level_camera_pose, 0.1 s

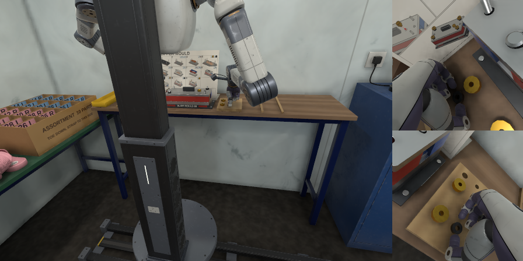R 171 401 1074, -2 99 -12, 12 13 98, 17, tips 17 24 107, 18 68 106, 6 44 74, -10 40 66, -22 39 60. L -265 417 1239, -4 99 -12, -29 -13 -95, 17, tips 17 -24 106, 17 -68 106, 6 -44 74, -10 -40 66, -21 -39 59. Base. Camera 1234, -2 45 89, 100 5 0
R543600519498599488512513598017t500500500i500500500m500500500r500500500l500500500 L434604560496599488471487405017t500500500i500500500m500500500r500500500l500500500 B500500500

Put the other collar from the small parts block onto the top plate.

R542602518498599486512514598012t501506500i500496502 L434605559496599487471486405012t501494500i500504502
